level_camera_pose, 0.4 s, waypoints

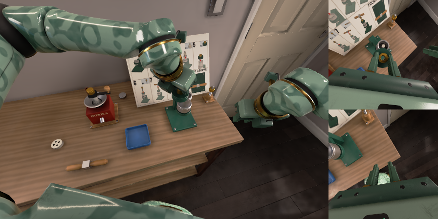R 264 374 256, 4 94 35, 100 -2 -7, 26. L 54 296 322, 32 86 40, 78 0 -63, 25. Base. Camera 1382, 0 78 62, 100 0 0
R566593314504594535600498493026 L513574331532586540578500437025 B500500500

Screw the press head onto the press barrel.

L520578339532586540578500437010
